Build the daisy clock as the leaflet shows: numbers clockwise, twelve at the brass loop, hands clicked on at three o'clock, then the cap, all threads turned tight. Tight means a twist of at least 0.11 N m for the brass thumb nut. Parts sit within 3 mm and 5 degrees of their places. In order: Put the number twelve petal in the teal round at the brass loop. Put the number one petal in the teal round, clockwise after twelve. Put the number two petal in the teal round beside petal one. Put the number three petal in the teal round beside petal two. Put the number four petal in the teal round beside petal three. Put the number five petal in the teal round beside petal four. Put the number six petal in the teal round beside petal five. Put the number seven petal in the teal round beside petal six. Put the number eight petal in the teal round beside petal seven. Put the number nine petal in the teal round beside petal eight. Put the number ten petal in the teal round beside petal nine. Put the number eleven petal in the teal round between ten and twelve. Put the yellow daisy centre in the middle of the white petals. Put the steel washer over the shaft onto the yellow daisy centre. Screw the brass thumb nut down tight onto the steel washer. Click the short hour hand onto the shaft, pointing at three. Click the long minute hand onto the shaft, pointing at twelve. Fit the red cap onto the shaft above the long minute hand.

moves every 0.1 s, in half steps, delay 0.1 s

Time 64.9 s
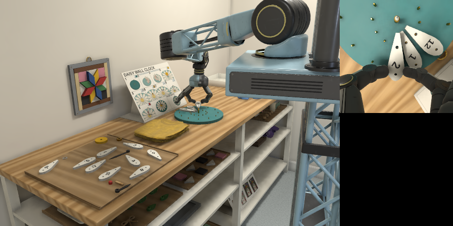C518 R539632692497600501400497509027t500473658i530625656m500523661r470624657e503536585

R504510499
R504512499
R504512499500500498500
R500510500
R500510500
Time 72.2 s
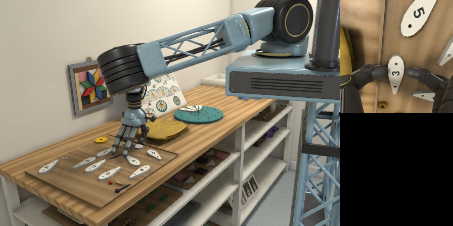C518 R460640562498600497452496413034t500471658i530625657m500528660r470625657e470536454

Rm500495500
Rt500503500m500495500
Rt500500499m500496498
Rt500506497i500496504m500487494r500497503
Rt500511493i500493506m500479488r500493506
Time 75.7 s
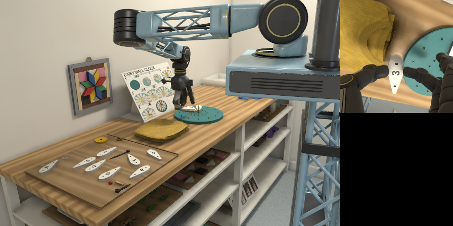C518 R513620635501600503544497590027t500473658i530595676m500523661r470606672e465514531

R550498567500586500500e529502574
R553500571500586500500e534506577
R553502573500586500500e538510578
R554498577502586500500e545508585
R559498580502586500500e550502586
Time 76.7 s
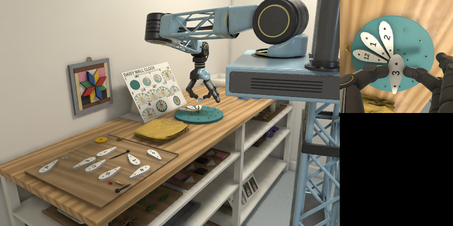C518 R543620676503600498591497460027t500473658i530595676m500524661r470606672e490517575

R548556566502528500500e569542562
R525558536502510502500e543542532
R509546513e519526513
R500526500e502512500
hold
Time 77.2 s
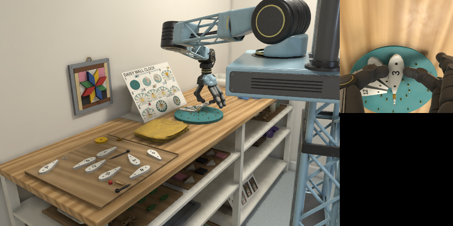C518 R552632688502600498582497442027t500473658i530595676m500524661r470606672e505526589

hold
hold
hold
hold
R498500498
hold
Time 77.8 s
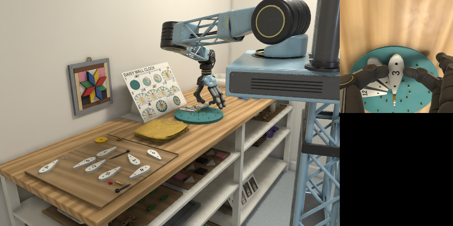C518 R552633688502600498582497443027t500473658i530595676m500524661r470606672e505526588

R497498496
hold
hold
R502500500i500506497r500505496
Ri500514492r500509494
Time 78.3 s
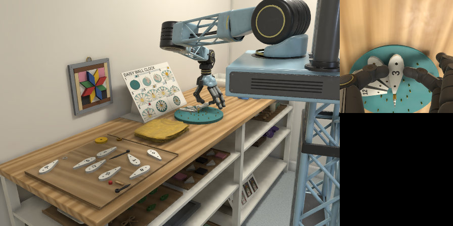C518 R551632687502600499582497443027t500473658i530595676m500524661r470606672e504526588

Ri500514492r500510493
R500500500i500514492r500511492
Ri500514491
Ri500512492
Ri500511492r500505496
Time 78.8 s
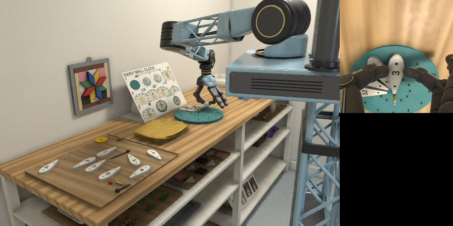C518 R551633687502600498582497443027t500473658i530613666m500524661r470618663e504526588

Ri500509493r500505496
hold
hold
R502502500
R502506500
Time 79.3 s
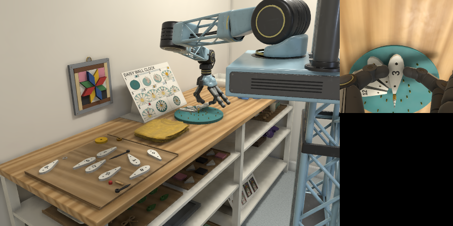C518 R551633687502600498582497443027t500473658i530625656m500524661r470623658e504526588

R502510500
R500512500
R500512500
R500512500
R500510500
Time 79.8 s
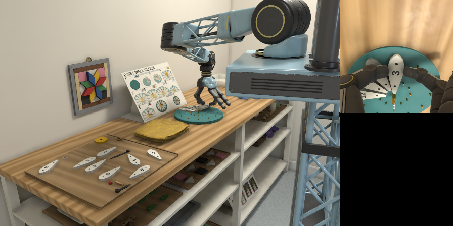C518 R552635687502600498582497443027t500473658i530625656m500524661r470624658e505527589

R500510500
R500510498
R500508498
hold
hold
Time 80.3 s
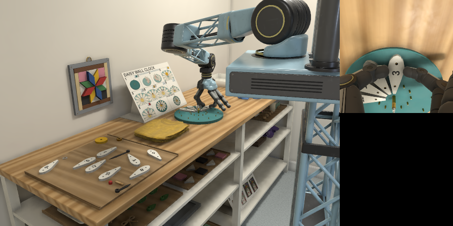C518 R552638687502600499582497443027t500473658i530625656m500524661r470624658e506529589

Rt500504498m500493497r500501499
Rt500500501m500499500r500501500
Rt500499500m500501500
hold
Rt500498500m500502500r500499501
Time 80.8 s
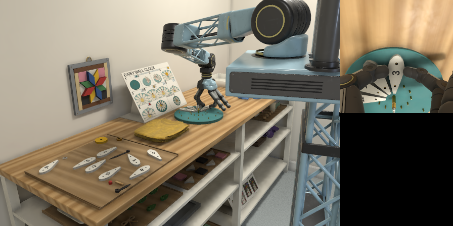C518 R552638687502600499582497443028t500473658i530625656m500524661r470625657e506528589

Rt500497500m500502500
Rt500496500m500502500
hold
R498494500t500497501
R498480500t500497501e495496497
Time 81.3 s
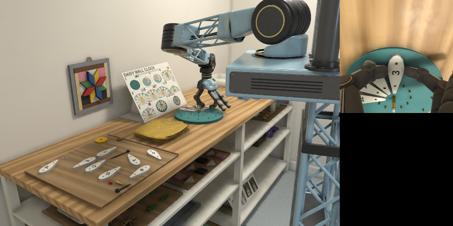C518 R552638687502600499582497443032t500471657i530625656m500526661r470624658e506529589

R497454495498498500500t500499501m500501500e489480494
R493426483500494500500t500501500e472462483
R477418458500490500500t500502500i500499500m500500499r500501499
R458436423500486498500e426452435
R443462397498484498500e416466415
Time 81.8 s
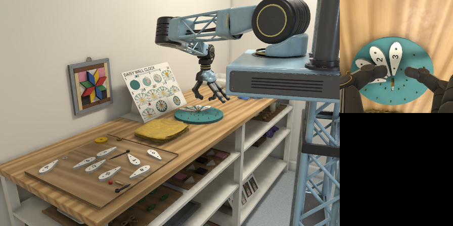C518 R547622679502600499585498448033t500470658i530624657m500527660r470624658e495519581

R437484386498482498500e415478403
R436496382498478498500i500501500e420482398
R437502380498476498500e428486396
R435500380498476498500e433486391
R436500382498474498500e442486391
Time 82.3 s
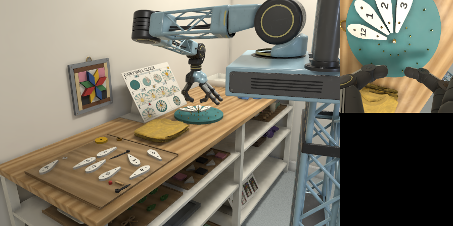C518 R531619650503600500594497465032t500471658i530626656m500526660r470623658e475513554

R435504380498472498500e447488386
R436500382498472500500e452482383
R436500382498472500500e458482384
R438500382498472498500e466484378
R436500382498472498500e471488373
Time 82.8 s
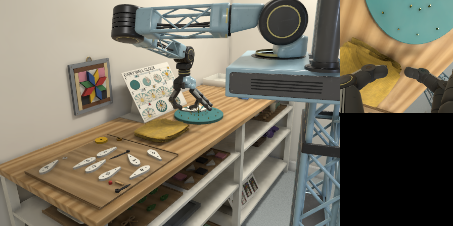C518 R516620622503600500599497487032t500471658i530625657m500526660r470623658e465510529

R436500384498470500500e479484376
R438500384498470500500e485484374
R438500384498470498500e493482371
R436500384498472498500e500480369
R438502382498472500500e508484368
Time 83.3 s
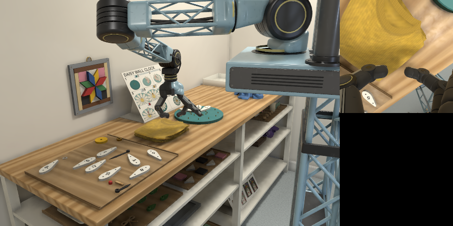C518 R498620589504600501599496516032t500471658i530625657m500526660r470623658e460505488

R438500384498472500500e515482371
R436494384498472500500e522476373
R436498384498474500500e528478376
R438502384500476500500e537480376
R438500384500476500500e542476382
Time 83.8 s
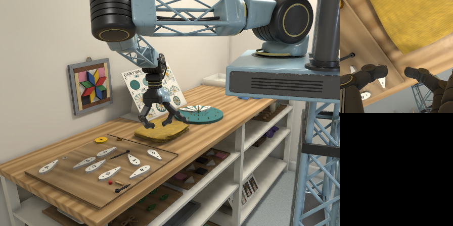C518 R483619562503600501593497537032t500471658i530625657m500526660r470623658e464501461

R438500384498478500500e545478389
R438504386498480500500e547482401
R437508386498482500500e550486404
R445524397500484500500e544498424
R458552421500488500500e529522449
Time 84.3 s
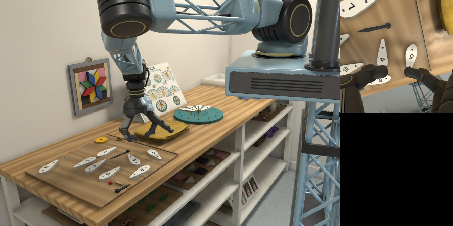C518 R467620533503600502585497553032t500471658i530625657m500526660r470623658e476496433

R475564454498492500500e511536475
R488554482e499534496
R499530496e496522503
R500512498e498510502
R500502500
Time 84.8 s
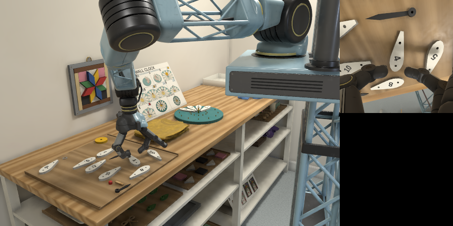C518 R462632524503600501582497557032t500471658i530625657m500526660r470623658e480503426

hold
hold
R500500502
hold
R501500504
hold
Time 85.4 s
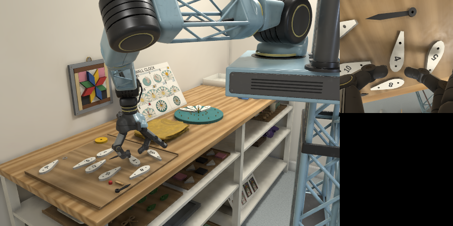C518 R462633524503600501582497557032t500471658i530625657m500526660r470623658e480503426

hold
hold
R500510502502508500500t500499500m500502500
R500522502502514500500t500498500
R500530502500516500500m500502500
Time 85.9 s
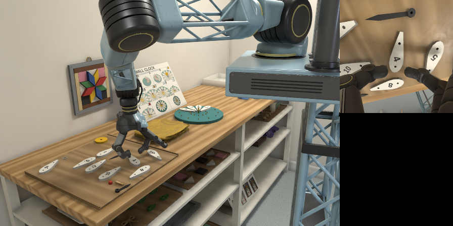C518 R462633525503600502583497556033t500471658i530625657m500527660r470623658e480504426

R500532502500514500500
R503528504m500501500
R500520502e500520498
R500510498
hold
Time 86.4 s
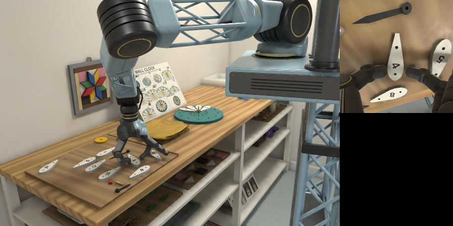C518 R463640525503600502588496548037t500469658i530625657m500529660r470623658e478508428

hold
hold
Rt500504500m500496500
Rt500506500m500495500
Rm500495500
Rm500495500
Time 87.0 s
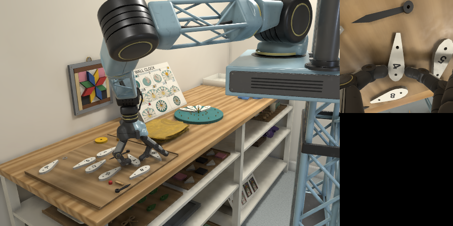C518 R462641525503600502588496548030t500472658i530625657m500526660r470623658e478508428

Rt500500499m500496498r500501499
Rt500500498i500498502m500495497r500499500
Rt500502498i500497503m500494498r500498501
R500500502i500496503r500498501
R500496502t500504499i500496503
R500494500t500505498i500497503m500493498r500502498
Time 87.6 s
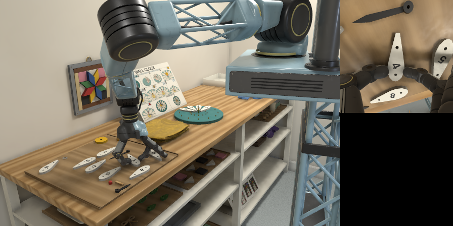C518 R462640525503600502588496548028t500472658i530621660m500523660r470616664e478508428

R500488500t500506498i500494505m500492497r500503498
R500478500i500493505m500491496r500503498
R503454505500498500500t500507497i500495504m500490495r500502498e505470493
R509422515500494500500i500496503m500489495e507452493
R526410540500488500500t500508497i500495503m500488495r500499501e498448509
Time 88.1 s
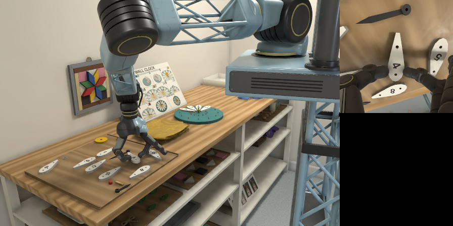C518 R463635525503600502587496548027t500473658i530614666m500523660r470616664e479504427

R545424573500482500500i500496503m500487494r500494504e480466541
R563454602500476500500t500509496i500496502r500493505e462490567
R572480614500474498500i500495503m500486493r500495503e452518589
R574494618500470498500t500510496m500485493r500494504e450530598
R573500618500468500500t500510495i500493504m500484492r500493504e452536607
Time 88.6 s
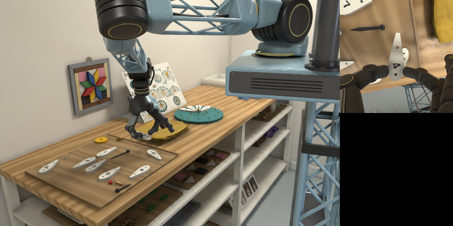C518 R475620544503600503578496563027t500473658i530608669m500523660r470610668e473498439

R575500620500466500500i500493504r500492505e457542611
R577500619500466500500i500493504e460546618
R577500619502464500500i500494503m500485493r500494503e469546622
R574498618502462500500e476540625
R576502617500462500500i500497501e483548632
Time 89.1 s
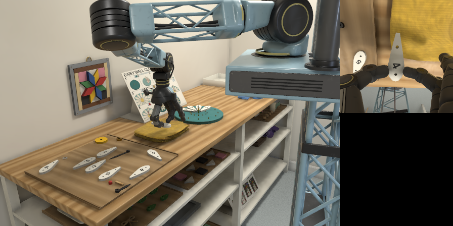C518 R494619575502600503555497583027t500473658i530599675m500523660r470602673e462509469

R572498618500460500500i500497501r500496501e490540633
R574500618502460500500r500496501e500542635
R574500618502460502500e509542635
R574498618502462502500e518536639
R574502618502462500500e523532634
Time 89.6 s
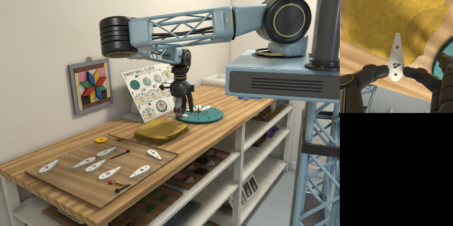C518 R513619605501600503522497597027t500473658i530595676m500523660r470595676e461520504

R574500618502462500500e530530631
R574498618502462500500e541530633
R576498617502464502500e549528631
R576500617502468502500e553524624
R574500618502470500500e561518622
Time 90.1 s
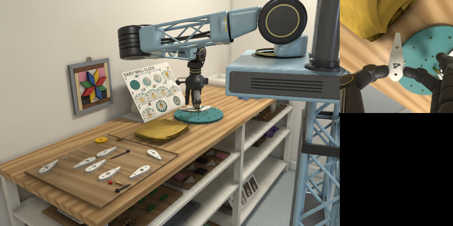C518 R532620635500600503488497599027t500473658i530595676m500523660r470595676e469527539

R574498618502472500500e566514617
R574502618502474502500e574514614
R572506616502476502500e579512609
R566522605502482502500e580520596
R554548585504490499500e569530572
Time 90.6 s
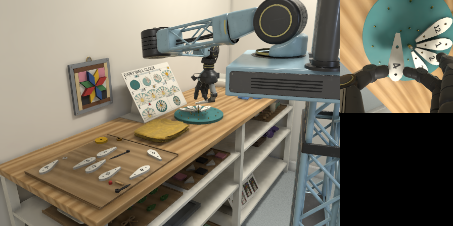C518 R553621668499600502462498592027t500473658i530595676m500523660r470595676e492532575

R534562556504496499500e552536545
R511554526e526530517
R501534504e506520501
R495514497
R498502498
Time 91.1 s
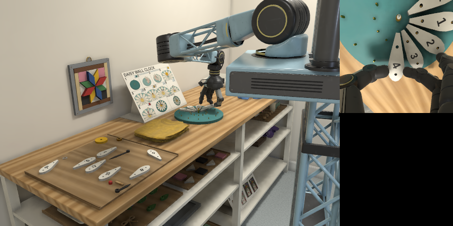C518 R560632678499600502459497591027t500473658i530595676m500523660r470595676e500538581

hold
hold
hold
hold
R498498498
R495498497
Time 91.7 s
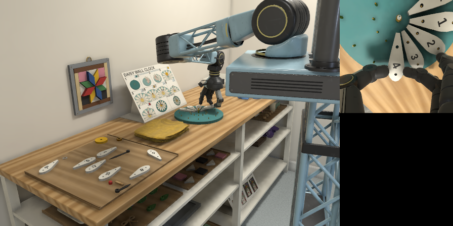C518 R560633678499600503459496591027t500473658i530595676m500523660r470595676e499539580

hold
R500500500
hold
Rt500509495i500509496r500506497
Ri500514492r500514492
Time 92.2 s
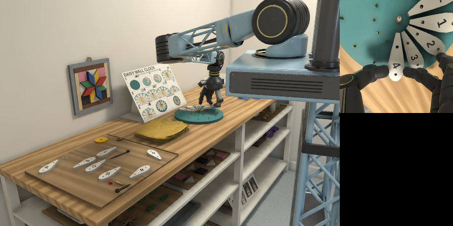C518 R559632678499600503459496591027t500473658i530595676m500523660r470595676e499538580

Ri500514492r500514492
Ri500514491m500486493r500514492
Ri500514491r500513491
Ri500513490r500511493
Ri500511491r500509494
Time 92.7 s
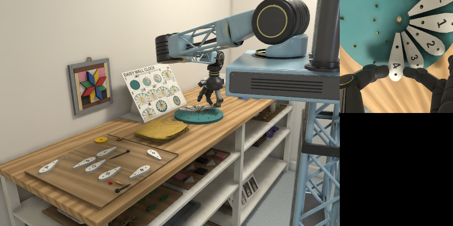C518 R559632678499600503459496591027t500473658i530617663m500523660r470614664e499538580

Ri500508493r500506496
hold
hold
R500502500498498502500
R500506500497498507500
R502510502498498509500
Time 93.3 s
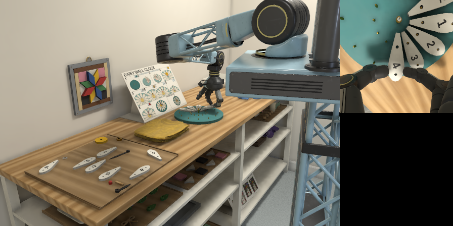C518 R559633678498600503458497591027t500473658i530627655m500523660r470622659e499538580

R502512502497500507500
R502512500
R500512500
R500510500
R500510500
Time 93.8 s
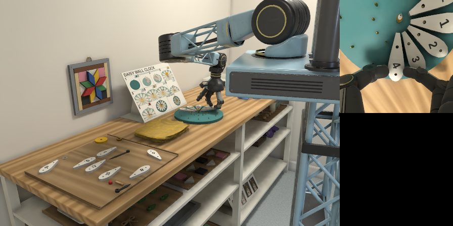C518 R560636678494600501458497591027t500473658i530627655m500523660r470622659e502538583

R500510500e501512496
R500508500
hold
hold
hold
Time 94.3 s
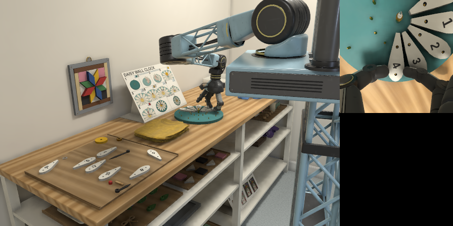C518 R559638678494600501458496591027t500473658i530627655m500523660r470622659e503540583

hold
hold
R502500500
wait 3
Rt500506497m500491496r500503498
Rt500501500m500498500r500501500
Rt500499500m500501500r500499501
hold
Rt500498500m500502500r500499501
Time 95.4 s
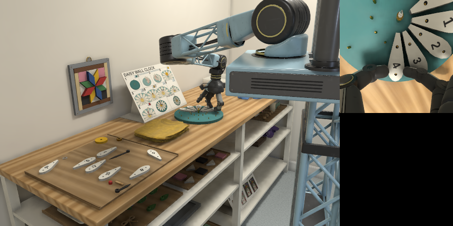C518 R560638678494600501458496591028t500473658i530627655m500524661r470621660e503540583

Rt500497500m500503500r500502498
Rt500498500i500499501
Rt500499500i500498501r500505496
R500496500
R500482500i500499501r500505496
R497460495500498500500r500505496
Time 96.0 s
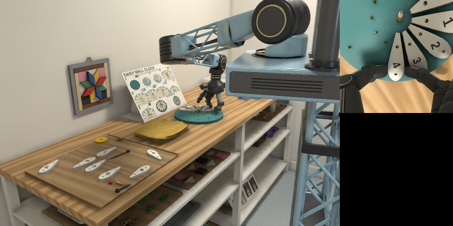C518 R560637678494600501458496591033t500471658i530624657m500527661r470621660e503540583

R491432485500492500500t500501500r500503497e475466487
R479420465500486500500e460464471
R460432434500480500500e438472443
R443454407500474500500r500503497e425482421
R433478391500468498500e422496403
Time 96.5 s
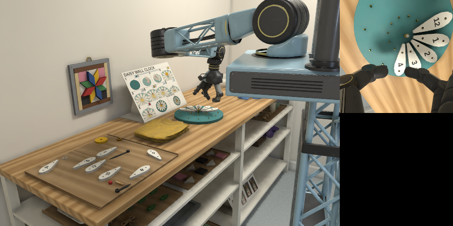C518 R552621666494600502446495584032t500471658i530625657m500527661r470622660e490532572

R433494387498464498500e426504396
R432502385498462498500e431508389
R430502385498460498500e439510388
R430502385498456498500e444510383
R432502385498454498500e449508378
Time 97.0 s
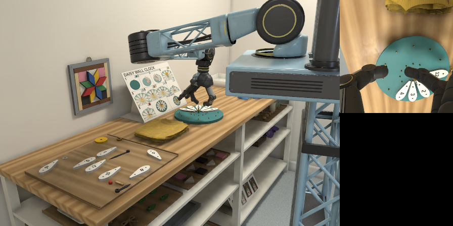C518 R537619640494600501423495564032t500471658i530625657m500527661r470622659e475533549

R432502385500454498500e456508372
R430500385500454498500e463510367
R430502385500452498500e471508365
R431502387498452500500e476506362
R433502387498452500500e484504360
